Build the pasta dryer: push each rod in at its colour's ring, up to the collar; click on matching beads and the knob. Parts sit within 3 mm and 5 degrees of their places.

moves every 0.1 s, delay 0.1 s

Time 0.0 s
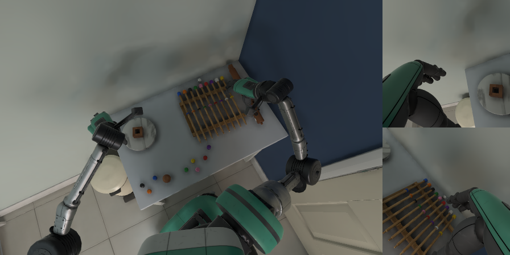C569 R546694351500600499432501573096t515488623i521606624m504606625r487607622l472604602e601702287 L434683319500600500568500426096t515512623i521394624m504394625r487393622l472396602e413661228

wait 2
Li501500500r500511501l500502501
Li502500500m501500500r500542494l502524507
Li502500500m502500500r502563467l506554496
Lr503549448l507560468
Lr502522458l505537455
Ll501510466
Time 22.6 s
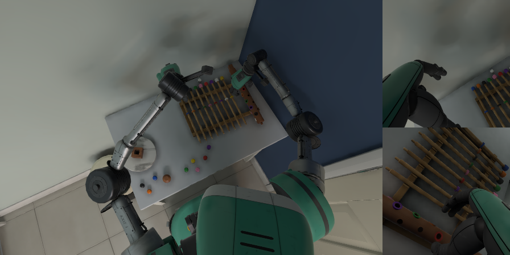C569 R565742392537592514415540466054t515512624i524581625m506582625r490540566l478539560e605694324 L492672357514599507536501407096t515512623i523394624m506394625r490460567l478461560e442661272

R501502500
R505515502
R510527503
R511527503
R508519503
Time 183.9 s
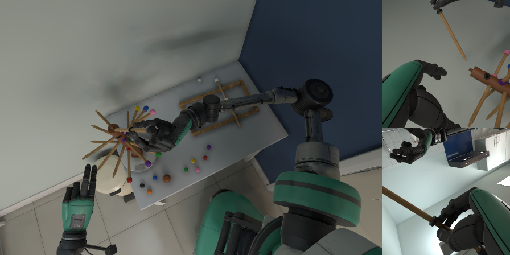C569 R468627297417444501483525405006t515536624i524558626m507558626r490541561l479539555e595658336 L424670274478547586462577449096t515512623i523394624m506394625r490460566l478461560e472665154

R504516464516489498500
R504519466517490498500
R504521467518491498500
R504522470518492498500
R504523473518493497500
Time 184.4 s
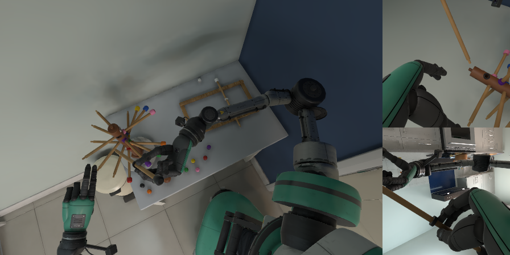C569 R470637278418451470500553415006t515536624i524558626m507558626r490541561l479539555e590658336 L424670274478547586462577448096t515512623i523394624m506394625r490460566l478461560e472665154

R503525475518494497500
R502526478518495497500
R501527481519496497500
R501528484519497497500
R500527487519498497500
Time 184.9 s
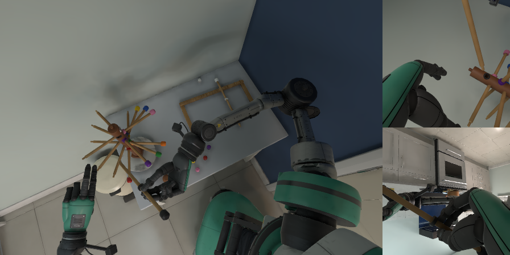C569 R471650266420467450510575434006t515536624i524558626m507558626r490541561l479539555e584659337 L424670274478547586462577448096t515512623i523394624m506394625r490460566l478461560e472665154

R499527489519499497500
R498527492520500497500
R497526495520502497500
R495525498519503498500
R494523499519504498500
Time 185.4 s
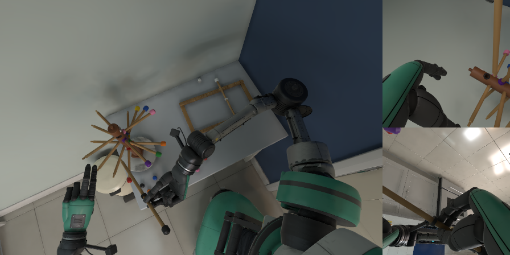C569 R470667260419492442515593467006t515536624i524558626m507558626r490541561l479539555e577659337 L424670274478547586462577448096t515512623i523394624m506394625r490460566l478461560e472665154

R494521502519505498500
R493519504518507499500
R491517506518508500500
R490514507517509500500
R490510511513507500500
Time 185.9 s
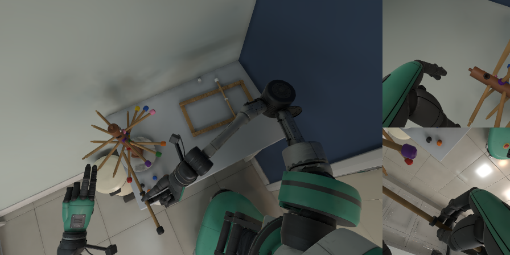C569 R466678262413512452515599497006t515537624i524558626m507558626r490541561l479539555e569660336 L424670274478547586462577448096t515512623i523394624m506394625r490460566l478461560e472665154

R489506517509505500500
R492503515
R497501507
hold
hold
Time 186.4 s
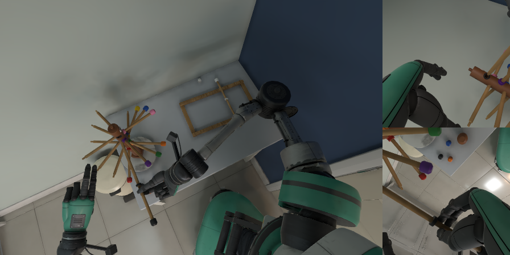C569 R462681268410516459515599507006t515537624i524558626m507558626r490541561l479539555e565660335 L424670274478547586462577448096t515512623i523394624m506394625r490460566l478461560e472665154

R499499501
R498498502
R498498504 L500500500
R498499505
R498500505
R498500505
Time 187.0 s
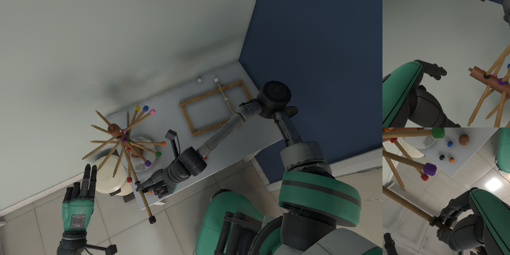C569 R461681269410516459515599507006t515537624i524558626m507558626r490541561l479539555e565660335 L424670274478547586462577448096t515512623i523394624m506394625r490460566l478461560e472665154

R497499507
R496499509
R495500510
R495500509
hold
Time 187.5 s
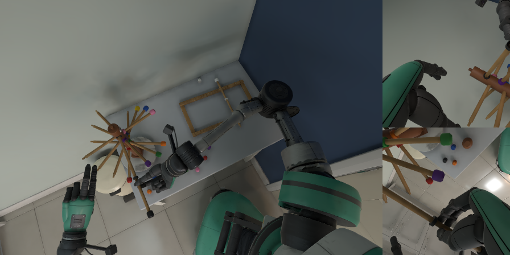C569 R459681274410516459515599507006t515537624i524558626m507558626r490541561l479539555e566660335 L424670274478547586462577448096t515512623i523394624m506394625r490460566l478461560e472665154

R499500502
hold
hold
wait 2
R495499511
R489500522
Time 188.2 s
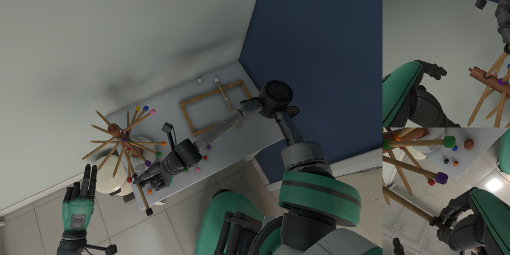C569 R458681275410516459515599507006t515537624i524558626m507558626r490541561l479539555e567660335 L424670274478547586462577448096t515512623i523394624m506394625r490460566l478461560e472665154

R486500528
R486501528
R486500528e500496501
R486500527
R487499528
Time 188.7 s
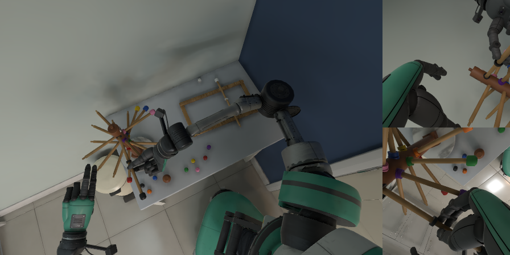C569 R451681288410516459515599507006t515537624i524558626m507558626r490541561l479539555e567659336 L424670274478547586462577448096t515512623i523394624m506394625r490460566l478461560e472665154

R487500527
R487500527
R487500526
R488500523
R491500518
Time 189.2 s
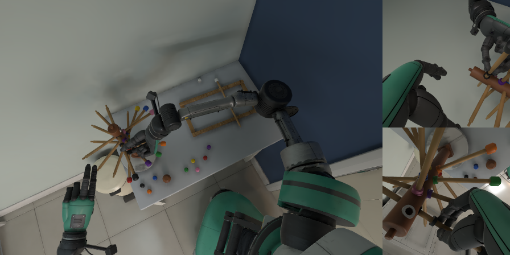C569 R444681303410516459515599507006t515537624i524558626m507558626r490541561l479539555e565659335 L424670274478547586462577448096t515512623i523394624m506394625r490460566l478461560e472666154

R495500510
hold
hold
hold
hold
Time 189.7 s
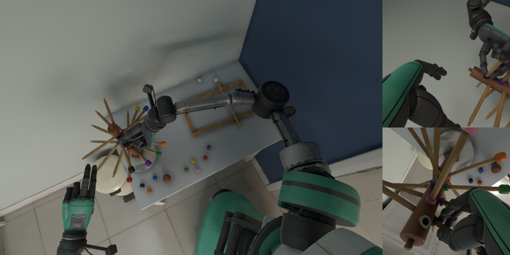C569 R441681308410516459514599507006t515537624i524558626m507558626r490541561l479539555e563660335 L424670274478547586462577448096t515512623i523394624m506394625r490460566l478461560e472666154

hold
Rt500504499m500498499
Rt500501500i500499500m500499500
Rt500499500i500501500m500501500
Rt500499500i500502500
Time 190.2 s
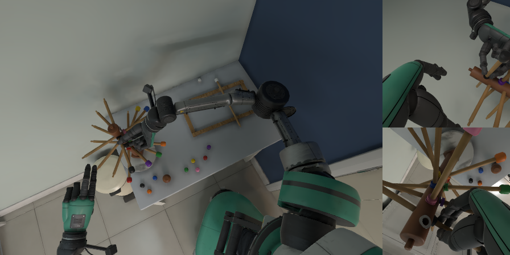C569 R441681308410516459514599507007t515536624i524558626m507558626r490541561l479539555e563659335 L424670274478547586462577448096t515512623i523394624m506394625r490460566l478461560e472666154

Rt500498500i500502500m500502500
Rt500497500i500503500m500503500
Ri500503500m500503500
Rm500503500r500500501l500500501
Rr500500502
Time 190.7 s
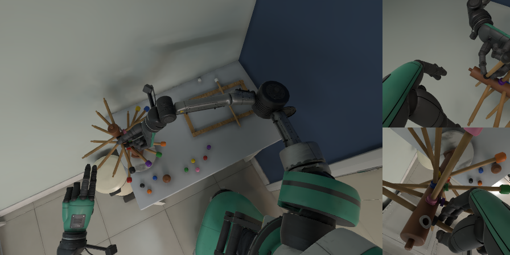C569 R441681308410516459514599507014t515533624i524562626m507562626r490541561l479539555e563659335 L424670274478547586462577448096t515512623i523394624m506394625r490460566l478461560e472666154

Rt500499500m500500499r500499503l500500502
Rr500499503
Rr500499503l500500502
hold
Rl500500502
Rr500500501
R501499500i500499499
R507498501
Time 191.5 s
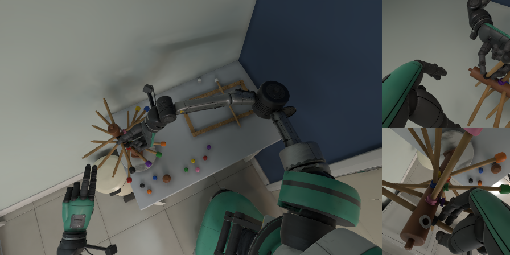C569 R441681308410516459514599507016t515532624i524563626m507562625r490540566l479539559e563659335 L424670274478547586462577448096t515512623i523394624m506394625r490460566l478461560e472666154

R512497503i500499500
R515497504
R514497504
R509498502
hold
